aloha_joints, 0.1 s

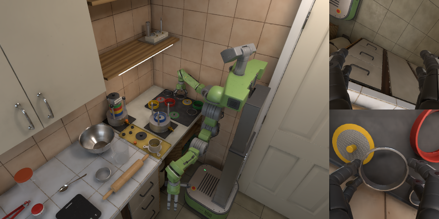R joints 10 15 52 39 130 135 81, 593 -290 56, 1 0 -100, 79 61 1, 81, tips 19 -49 147, 18 48 147, -18 48 147, -18 -50 147. L joints 91 -6 72 51 109 160 -44, 78 637 100, 0 0 -100, -45 89 0, 126, tips 18 74 147, 18 -74 147, -18 -74 147, -18 74 147. Torso joints 751. Base. Camera -210 1144 1221, 44 -64 -63, -82 -57 0
[1.581, -0.103, 1.263, 0.884, 1.905, 2.797, -0.775, 1.00, 0.018, 0.074, 0.147, 0.018, -0.074, 0.147, -0.018, -0.074, 0.147, -0.018, 0.074, 0.147, 0.183, 0.269, 0.913, 0.684, 2.265, 2.358, 1.421, 0.64, 0.019, -0.049, 0.147, 0.018, 0.048, 0.147, -0.018, 0.048, 0.147, -0.018, -0.050, 0.147, 0.751, 0.000, 0.000, 0.000]

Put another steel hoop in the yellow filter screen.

[1.580, -0.103, 1.263, 0.884, 1.905, 2.797, -0.774, 1.00, 0.018, 0.074, 0.147, 0.018, -0.074, 0.147, -0.018, -0.074, 0.147, -0.018, 0.074, 0.147, 0.197, 0.037, 1.128, 0.749, 2.177, 2.477, 1.241, 0.52, 0.018, -0.036, 0.146, 0.018, 0.027, 0.145, -0.018, 0.026, 0.145, -0.018, -0.026, 0.145, 0.751, 0.000, 0.000, 0.000]
